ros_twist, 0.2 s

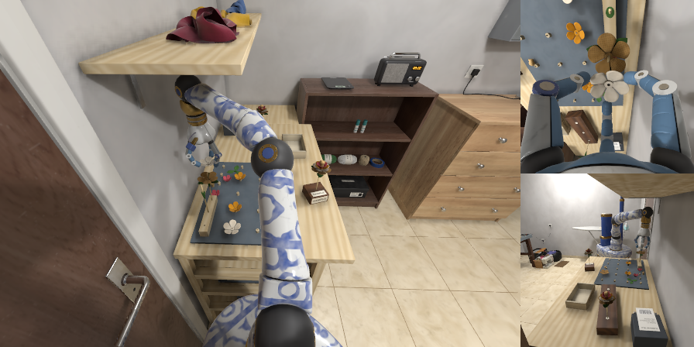R 594 -134 1056, -2 -5 -100, 96 26 -4, 56, tips 0 -36 146, 31 18 147, -31 17 147. Base. Camera 6 98 1504, 60 -48 -65, -62 -78 0

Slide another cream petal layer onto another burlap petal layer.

twist: {linear: {x: -0.050, y: 0.041, z: -0.006}, angular: {x: -0.03, y: -0.03, z: 0.00}}
gripper: {position: 0.054}
thumb: {thumb_x: 0.000, thumb_y: 0.000, thumb_z: 0.000}
index: {index_x: 0.000, index_y: 0.000, index_z: 0.000}
middle: {middle_x: 0.000, middle_y: 0.000, middle_z: 0.000}
cmd_vel: {linear: {x: 0.000, y: 0.000}, angular: {z: 0.00}}
